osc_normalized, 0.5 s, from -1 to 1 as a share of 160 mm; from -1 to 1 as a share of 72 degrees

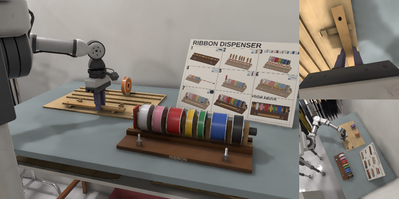R 669 115 27, 1 -1 -100, -99 -14 0, 23. Base. Camera -62 -500 383, 83 45 -33, 47 -88 -2

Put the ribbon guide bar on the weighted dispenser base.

[-0.002, -0.003, 0.321, 0.000, 0.000, 0.000, 0.72, 0.000, 0.000, 0.000]
